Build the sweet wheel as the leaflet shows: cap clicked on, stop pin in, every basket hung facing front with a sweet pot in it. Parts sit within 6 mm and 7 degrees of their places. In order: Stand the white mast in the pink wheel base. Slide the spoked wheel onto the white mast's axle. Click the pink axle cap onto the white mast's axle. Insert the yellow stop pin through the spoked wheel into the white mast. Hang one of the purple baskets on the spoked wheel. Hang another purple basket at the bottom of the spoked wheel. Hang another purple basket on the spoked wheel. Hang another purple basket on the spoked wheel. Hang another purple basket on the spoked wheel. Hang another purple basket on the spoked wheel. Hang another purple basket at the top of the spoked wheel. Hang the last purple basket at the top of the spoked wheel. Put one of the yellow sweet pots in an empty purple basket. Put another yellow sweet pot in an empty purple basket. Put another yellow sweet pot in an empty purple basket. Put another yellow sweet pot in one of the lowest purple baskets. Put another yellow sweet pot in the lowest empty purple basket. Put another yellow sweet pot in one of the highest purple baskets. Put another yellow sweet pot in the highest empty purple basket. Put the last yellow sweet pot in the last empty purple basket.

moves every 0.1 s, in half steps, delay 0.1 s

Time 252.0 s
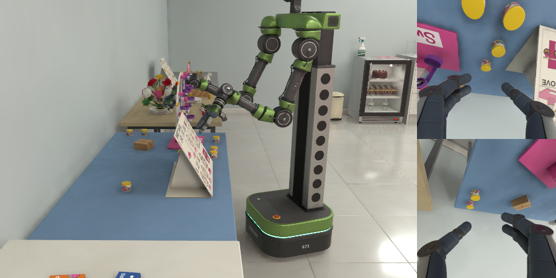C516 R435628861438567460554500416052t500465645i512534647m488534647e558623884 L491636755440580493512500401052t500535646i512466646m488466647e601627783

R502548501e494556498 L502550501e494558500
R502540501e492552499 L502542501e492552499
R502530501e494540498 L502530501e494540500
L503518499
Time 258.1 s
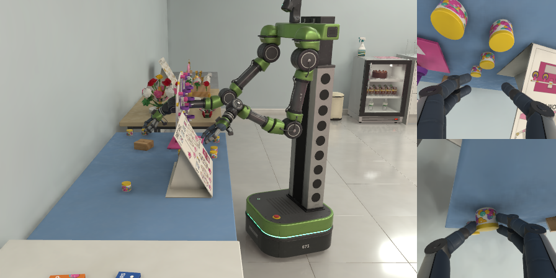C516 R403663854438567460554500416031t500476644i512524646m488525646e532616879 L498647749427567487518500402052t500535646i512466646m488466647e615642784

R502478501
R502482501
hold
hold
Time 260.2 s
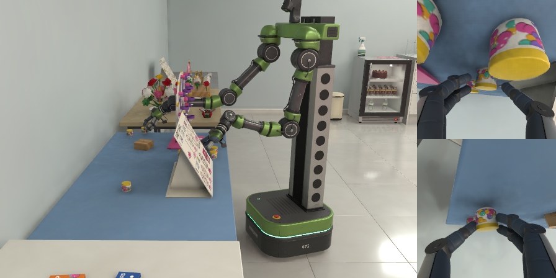C516 R403660854438567460554500416031t500476645i512524646m488525646e532617879 L489663747427567487518500402052t500535646i512466646m488466647e611641784

Lt500495500i500504500m500504500
Lt500489500i500512500m500511500
Rt500509497m500492498 Lt500494498i500505499m500505499
Lt500497500i500502500m500502500
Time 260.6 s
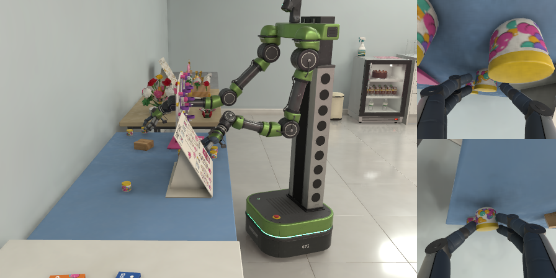C516 R403660854438567460554500416032t500476645i512524646m488524646e532617879 L488664747427567487518500402044t500531646i512470646m488470647e611641783

Lt500498500i500501500m500502500
Lt500490498i500507499m500508499
Lt500497500i500502500m500503500
Lt500498500i500501500
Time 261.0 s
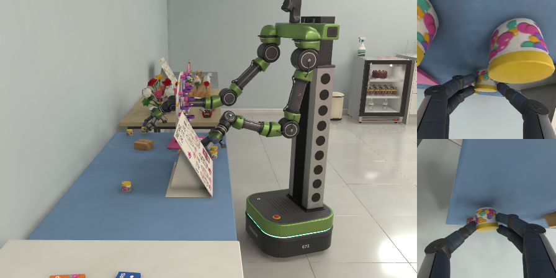C516 R403660854438567460554500416032t500476645i512524646m488525646e532617879 L488664747427567487518500402034t500525645i512474646m488474647e611641783

Rt500510497m500491497 Lt500492498i500506499m500507498
Lt500485495i500511498m500512497
Li500511497
Ri500491497 Lm500513497
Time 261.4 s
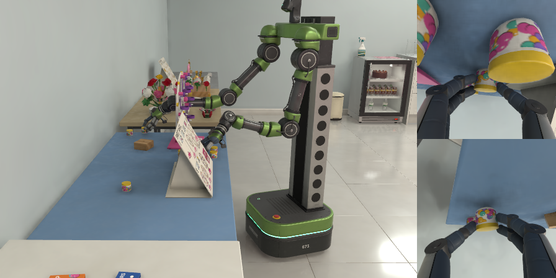C516 R403660854438567460554500416031t500476645i512524646m488525646e532617879 L488664747427567487518500402032t500523645i512475646m488475646e611641783

Rt500511497m500490498 Lt500488496m500512497
Lt500489497i500509498
Lm500511497
Lt500490497
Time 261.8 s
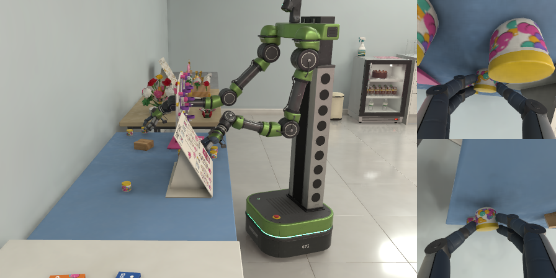C516 R403660854438567460554500416031t500476645i512524646m488524646e532617879 L488664747427567487518500402031t500523645i512475646m488475647e611641783

Lm500510497
R504496501 L502496501i500508498
R515492506498500499500 L502486501
R531488514497500497500 L501472503
R563476525494500493500 L502452512502498501500
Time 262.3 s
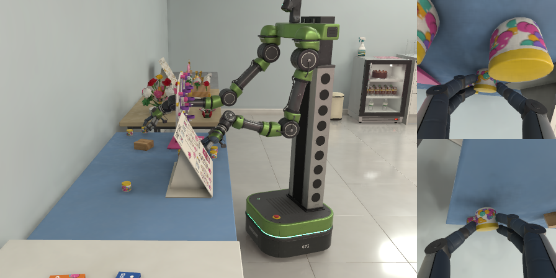C516 R403660854438567459554500416031t500476645i512524646m488524647e532617879 L488663747427567487518500402031t500523645i512475646m488475646e611641783

R594464535493498491500 L502432527506498500500
R629450538495500490500 L504408551506502500500
R652440538499502491500 L504390572506508500500
R668432532503506493500 L499378590504514500500
